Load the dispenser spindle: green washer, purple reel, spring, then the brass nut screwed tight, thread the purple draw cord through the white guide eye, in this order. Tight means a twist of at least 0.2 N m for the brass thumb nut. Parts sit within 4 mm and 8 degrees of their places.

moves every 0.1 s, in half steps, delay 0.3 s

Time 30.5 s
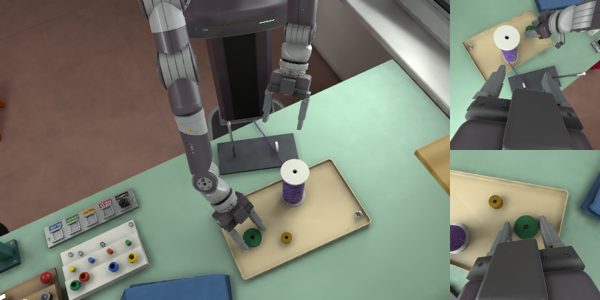C560 R489770332547575454430500429060e453674403 L513724393479576439405500532079e527612446

R501500502501500502497
hold
R501498502498500501497
hold
R498500501500500500497
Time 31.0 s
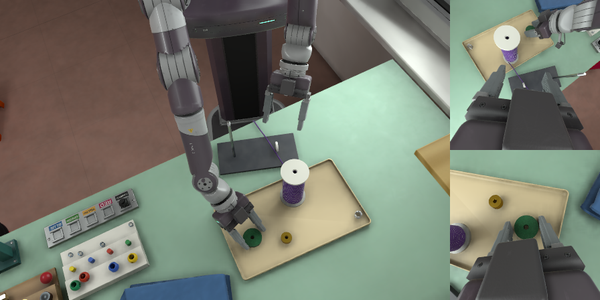C560 R489771332547576454430500429057e453674403 L513724393479577439405500532079e527613445

hold
R499500503500500500497
hold
hold
hold
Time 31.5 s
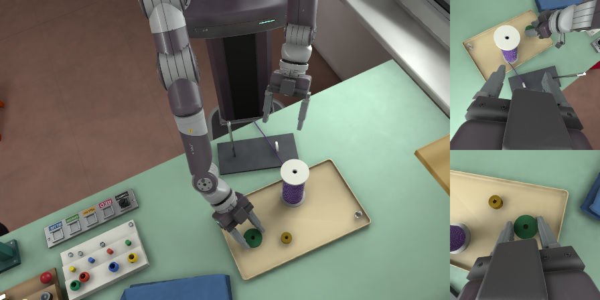C560 R489770332547575454430500429050e453674403 L513724393479577439405500532079e527612446

R501496504
R501490504
R500478506
R498464511500502500500
R495448523
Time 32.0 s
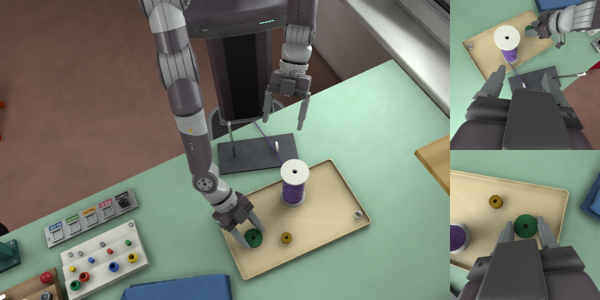C560 R489770332547575454430500429050e453674403 L513724393479577439405500532079e527612446

R492436539500504500500
R491428554500504500500
R490426563500504500500
R488424570500506500500e493422561
R488426572500506500500
